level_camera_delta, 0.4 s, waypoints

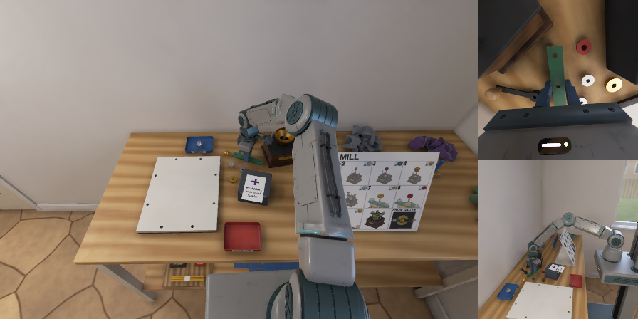R 38 767 689, 0 100 1, -38 0 -93, 26. Base. Head -3 49. Camera 800, 0 75 66, 100 0 0

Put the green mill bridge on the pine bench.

R500519500499501500490 B500500500
